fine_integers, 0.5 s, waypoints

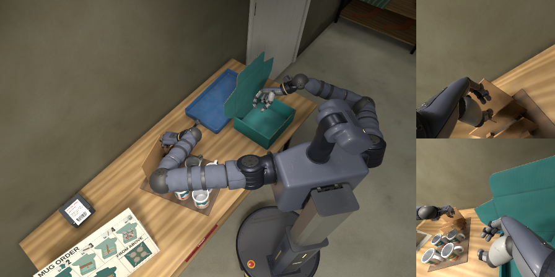R 470 71 311, -51 62 -60, 82 56 -12, 24, tips 15 27 124, 24 66 125, 6 66 125, -10 40 66, -22 40 59. L 429 538 176, 1 29 -96, -55 -80 -25, 16, tips 15 -31 124, 24 -62 125, 6 -63 125, -10 -40 66, -22 -39 59. Base. Camera -395 408 1451, 54 -5 -84, -17 -98 -6
47031,7131,31128,-11095,-19531,-4056,2418,1457,2709,12413,2397,6616,12491,595,6639,12535,-1007,4041,6642,-2155,3954,5915,42926,53848,17564,-27335,8214,1094,1614,1465,-3134,12419,2404,-6231,12497,607,-6266,12507,-1010,-4038,6576,-2170,-3937,5923,0,0,0

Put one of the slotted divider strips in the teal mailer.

48596,9607,31312,-13379,-15756,-4977,2442,1505,2756,12398,2358,6575,12494,595,6735,12545,-1018,4054,6592,-2091,3928,5839,41785,57284,13090,-27413,7852,2708,1654,1468,-3118,12422,2409,-6246,12501,597,-6315,12552,-1012,-4041,6578,-2074,-3879,5938,-1,0,-2
